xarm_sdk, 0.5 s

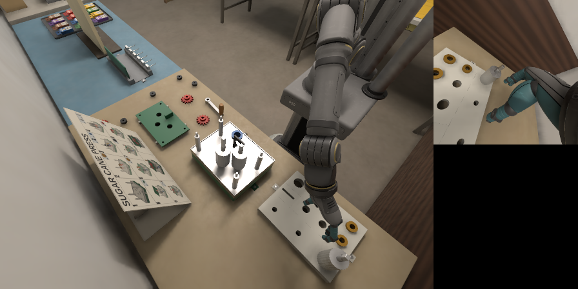R 524 253 176, 1 -2 -100, 37 93 -1, 75, tips 12 -5 104, 17 80 107, 3 84 105. Base. Camera 796 161 718, -38 -40 -83, -72 70 -1
arm.set_servo_cartesian([523.5, 252.9, 176.3, -179.3, 0.9, 158.2])
arm.set_gripper_position(786)
arm.move_thumb(12.3, -5.3, 104.1)
arm.move_index(17.4, 79.8, 106.9)
arm.move_middle(3.3, 83.8, 105.5)
base.move(0.0, 0.0, 0.0)

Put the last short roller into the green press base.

arm.set_servo_cartesian([535.3, 347.3, 164.2, -179.7, -0.1, 164.1])
arm.move_thumb(12.4, -6.0, 103.6)
arm.move_index(17.7, 84.1, 105.6)
arm.move_middle(3.4, 83.3, 105.1)
base.move(0.1, 0.1, 0.0)
